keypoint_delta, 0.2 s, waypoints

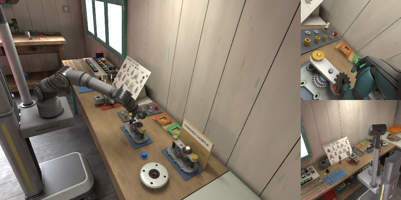R -17 602 784, -3 100 2, 86 1 51, 21, tips 14 15 92, 14 62 92, 5 37 56. Base. Camera 726, 4 51 86, 100 -8 0

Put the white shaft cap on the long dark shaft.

R500484500482500488518501510t499485510i498518511m500500505 B500500500
